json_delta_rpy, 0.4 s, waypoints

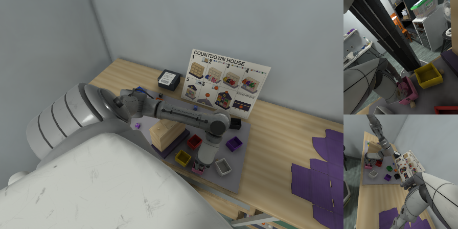R 570 -191 331, 0 0 -100, 26 96 0, 104, tips 9 -10 133, 25 112 135, 6 113 135, -11 113 131. L 361 180 59, 0 0 -100, 90 44 0, 10, tips 16 -33 134, 17 -71 135, 7 -49 68, -11 -47 60. Base. Head 51 53. Camera 102 57 761, 38 47 -80, 78 -63 0

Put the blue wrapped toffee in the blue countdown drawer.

{"right": {"position": {"x": 0.0, "y": 0.1, "z": -0.2}, "rotation": {"roll": -0.1, "pitch": 0.0, "yaw": 0.0}, "thumb": {"thumb_x": 0.0, "thumb_y": 0.1, "thumb_z": 0.0}, "index": {"index_x": 0.1, "index_y": -0.2, "index_z": 0.1}, "middle": {"middle_x": 0.1, "middle_y": -0.1, "middle_z": 0.1}, "ring": {"ring_x": 0.0, "ring_y": -0.2, "ring_z": 0.1}}, "left": {"position": {"x": 0.2, "y": 0.1, "z": 0.0}, "grip": 0.14, "thumb": {"thumb_x": -0.1, "thumb_y": 3.1, "thumb_z": 0.0}, "index": {"index_x": 0.0, "index_y": -0.7, "index_z": 0.0}, "middle": {"middle_x": 0.0, "middle_y": 1.6, "middle_z": 7.1}, "ring": {"ring_x": 0.0, "ring_y": 1.6, "ring_z": 5.7}}}
